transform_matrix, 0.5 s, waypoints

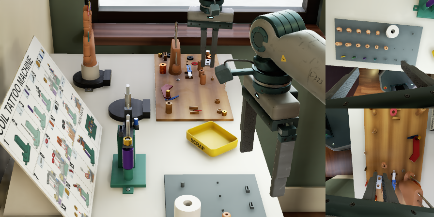R 397 -470 67, 0 0 -100, 93 -37 0, 16. L 527 194 178, 0 0 -100, 0 -100 0, 128. Base. Camera 914 925 767, -23 -83 -50, -97 25 1
right matrix: 0.372 0.928 0.001 0.397 0.928 -0.372 0.003 -0.470 0.003 0.000 -1.000 0.067; gripper: 0.016
left matrix: 1.000 0.001 -0.002 0.527 0.001 -1.000 0.003 0.194 -0.002 -0.003 -1.000 0.178; gripper: 0.128
base: 0.000 0.000 0.000

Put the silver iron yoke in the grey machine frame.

right matrix: 0.318 0.948 0.002 0.508 0.948 -0.318 0.003 -0.301 0.004 0.001 -1.000 0.110; gripper: 0.012
left matrix: 1.000 0.001 -0.002 0.528 0.001 -1.000 0.000 0.195 -0.002 0.000 -1.000 0.178
